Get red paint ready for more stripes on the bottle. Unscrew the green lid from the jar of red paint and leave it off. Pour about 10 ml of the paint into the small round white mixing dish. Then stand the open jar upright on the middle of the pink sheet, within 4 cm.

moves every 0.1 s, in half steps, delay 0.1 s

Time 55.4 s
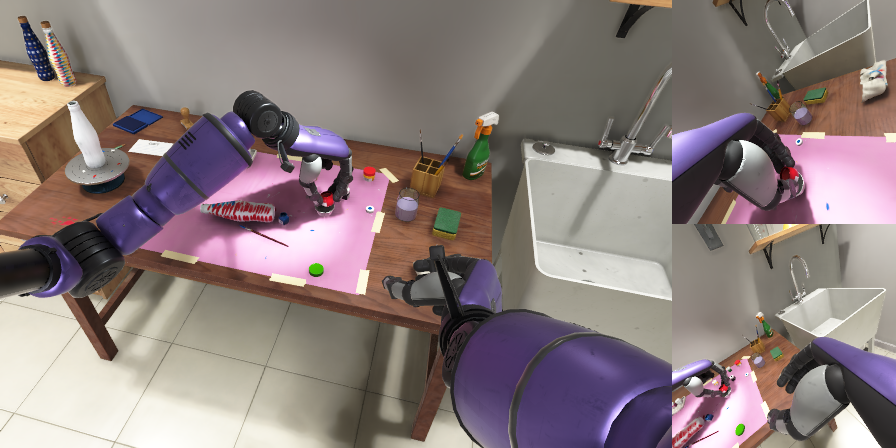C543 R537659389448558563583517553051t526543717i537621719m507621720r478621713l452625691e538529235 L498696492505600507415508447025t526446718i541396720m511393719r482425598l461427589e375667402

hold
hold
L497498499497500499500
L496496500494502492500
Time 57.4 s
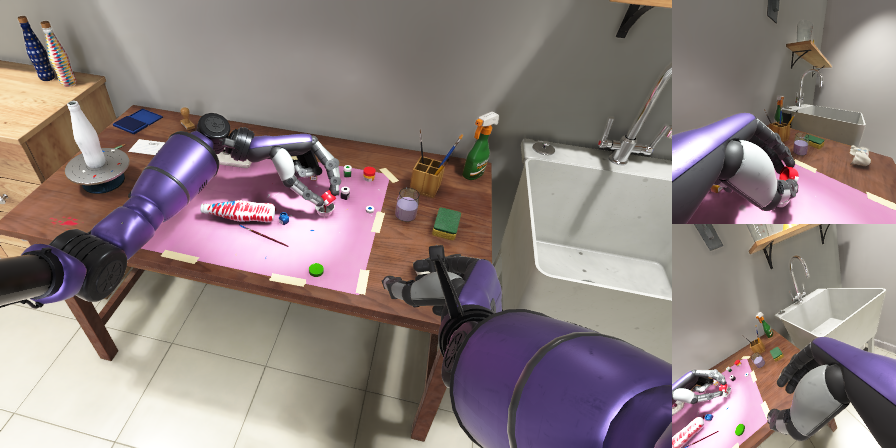C543 R537659389448558563583517553051t526543717i537621719m507621720r478621713l452625691e538529236 L496696494561566456425529440024t526445717i541396720m511393719r482425598l461427589e376669400

L493496503479498483500
L493494503481498482500
L494492501482500484500
L494488501482500484500
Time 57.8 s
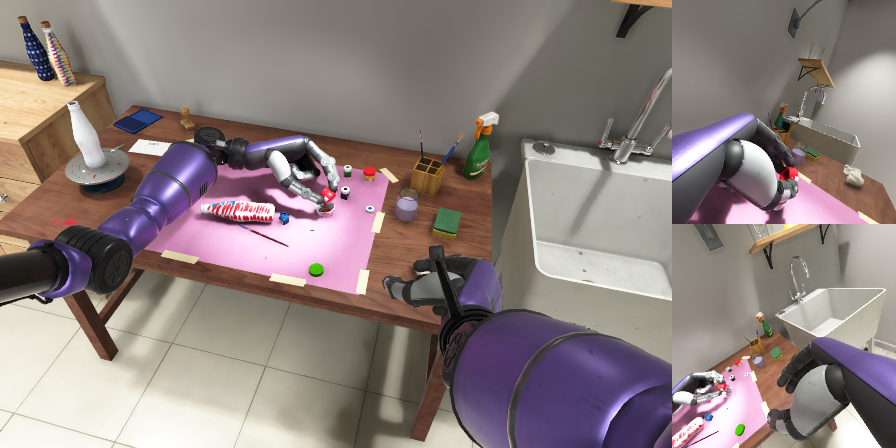C543 R537659389448558563583517553051t526543717i537621719m507621720r478621713l452625691e538529236 L496695495570548447430530435024t526445717i541396720m511393719r482425598l461427589e380666401

L494484501482500484500
L493484499483500486500
L495484498486500489500
L498488495
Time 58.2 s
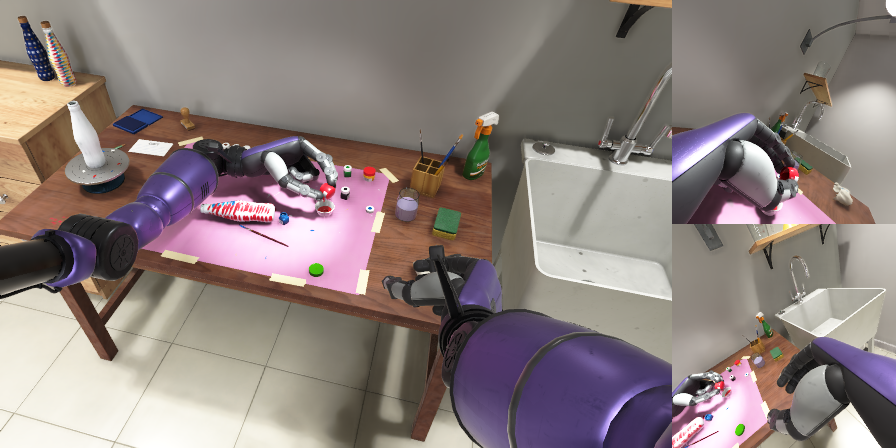C543 R537659389448558563583517553051t526543717i537621719m507621720r478621713l452625691e538529236 L495691495575529441434530431024t526445717i541396720m511393719r482425598l461427589e382660405

hold
L497494493501500502500
hold
hold
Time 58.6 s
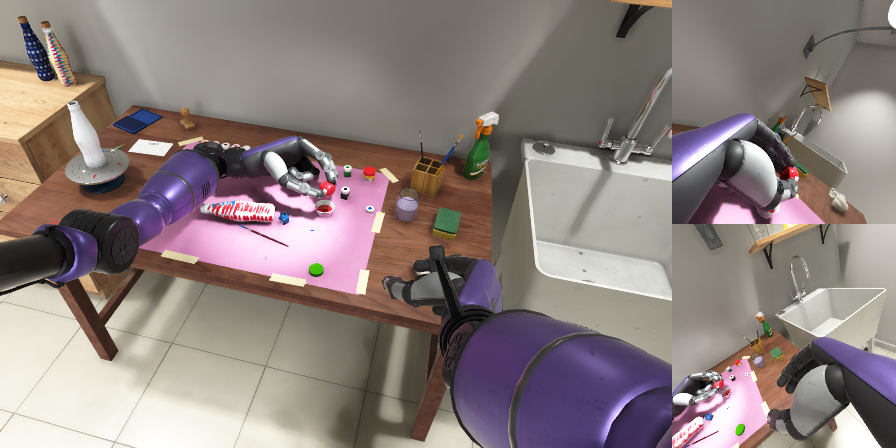C543 R537659389448558563583517553051t526543717i537621719m507621720r478621713l452625691e538529235 L495690495575526440434529431024t526445717i541396720m511393719r482425598l461427589e383658406

hold
hold
hold
L498494495499500498500
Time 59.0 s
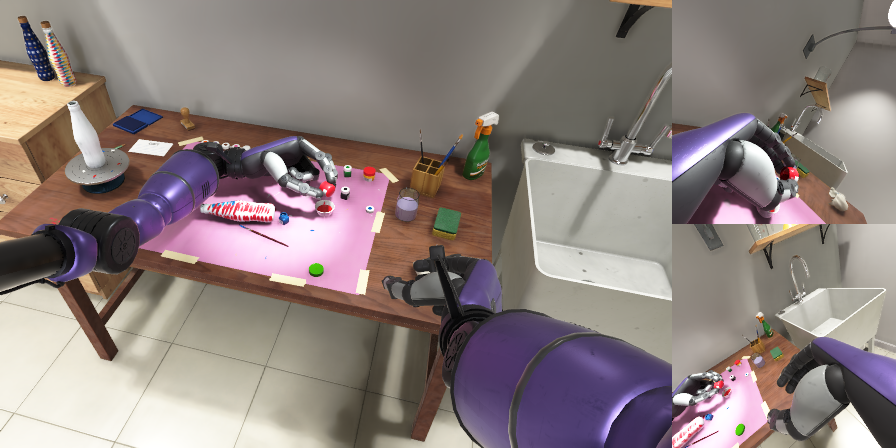C543 R537659389448558563583517553051t526543717i537621719m507621720r478621713l452625691e538529235 L495690495575526439434529431024t526445717i541396720m511393719r482425598l461427589e383658406

hold
hold
hold
hold
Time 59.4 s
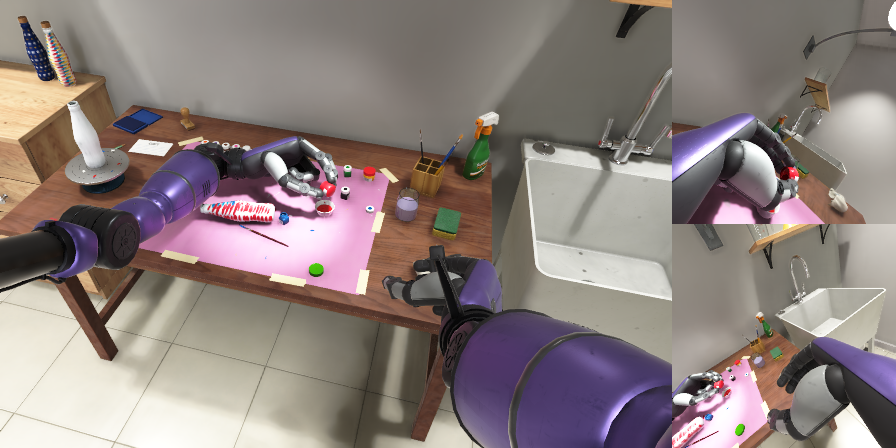C543 R537659389448558563583517553051t526543717i537621719m507621720r478621713l452625691e538529235 L495690495575525439434529431024t526445717i541396720m511393719r482425598l461427589e383656407

hold
hold
hold
hold
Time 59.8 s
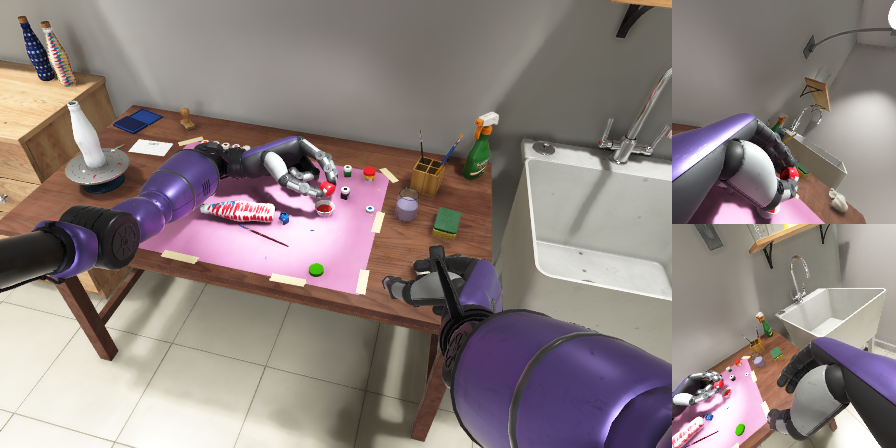C543 R537659389448558563583517553051t526543717i537621719m507621720r478621713l452625691e538529235 L495690495575525439434529431024t526445717i541396720m511393719r482425598l461427589e383657407

hold
hold
hold
hold
